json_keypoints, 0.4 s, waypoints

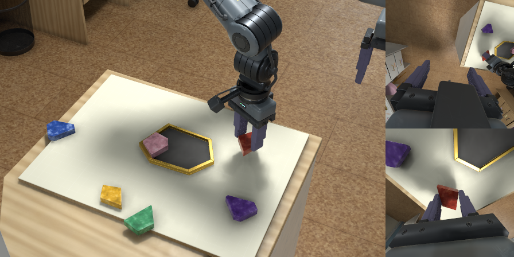R 359 -238 72, 0 0 -100, -45 -89 0, 43. L 389 15 340, 0 0 -100, 0 -100 0, 94. Camera 1213 38 955, -65 -31 -69, -44 90 0
{"right": {"points": [358.9, -238.0, 191.9, 373.1, -209.4, 71.9, 344.9, -266.0, 71.8]}, "left": {"points": [389.5, 14.7, 460.4, 389.5, -42.4, 340.4, 389.4, 71.6, 340.4]}}

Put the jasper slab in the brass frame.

{"right": {"points": [383.7, -317.2, 191.6, 376.8, -291.7, 71.6, 390.9, -343.2, 71.7]}, "left": {"points": [389.4, 14.4, 460.0, 389.4, -42.5, 340.0, 389.3, 71.5, 340.1]}}
